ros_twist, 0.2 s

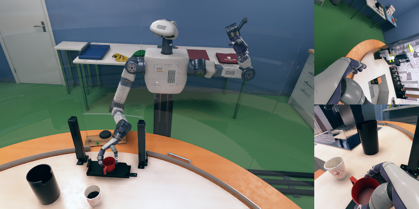R 592 -312 890, 70 17 -69, 25 -97 2, 61, tips 15 7 125, 21 83 125, 4 84 125, -13 80 122, -28 81 109. L 219 397 1429, 85 -51 -12, -38 -77 51, 96, tips 15 12 123, 21 -106 124, 4 -106 125, -13 -107 122, -28 -104 102. Base. Camera 1372 -43 1823, -83 -1 -56, -2 100 2

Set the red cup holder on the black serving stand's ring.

right_twist: {linear: {x: -0.001, y: 0.004, z: -0.024}, angular: {x: -0.04, y: 0.03, z: 0.00}}
right_gripper: {position: 0.047}
right_thumb: {thumb_x: 0.000, thumb_y: 0.000, thumb_z: 0.000}
right_index: {index_x: 0.000, index_y: 0.000, index_z: 0.000}
right_middle: {middle_x: 0.000, middle_y: 0.000, middle_z: 0.000}
right_ring: {ring_x: 0.000, ring_y: 0.000, ring_z: 0.000}
right_little: {little_x: 0.000, little_y: 0.000, little_z: 0.000}
left_twist: {linear: {x: 0.000, y: 0.000, z: 0.000}, angular: {x: 0.00, y: 0.00, z: 0.00}}
left_gripper: {position: 0.096}
left_thumb: {thumb_x: 0.000, thumb_y: 0.000, thumb_z: 0.000}
left_index: {index_x: 0.000, index_y: 0.000, index_z: 0.000}
left_middle: {middle_x: 0.000, middle_y: 0.000, middle_z: 0.000}
left_ring: {ring_x: 0.000, ring_y: 0.000, ring_z: 0.000}
left_little: {little_x: 0.000, little_y: 0.000, little_z: 0.000}
cmd_vel: {linear: {x: 0.000, y: 0.000}, angular: {z: 0.00}}
